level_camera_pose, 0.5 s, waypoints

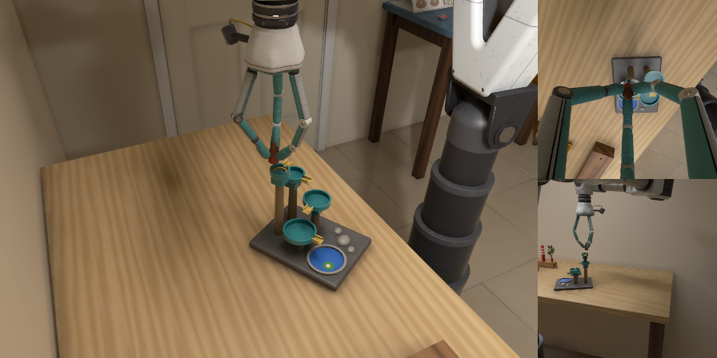R 6 391 588, -1 100 -1, 92 1 39, 12, tips 0 -11 198, 11 7 198, -11 7 199. Base. Camera 588, 0 61 80, 100 0 0
R501598397499600499592501539012t500500500i500500500m500500500 B500500500

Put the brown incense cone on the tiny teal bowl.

R504601397500600500592500539000t500511496i483491493m517491493
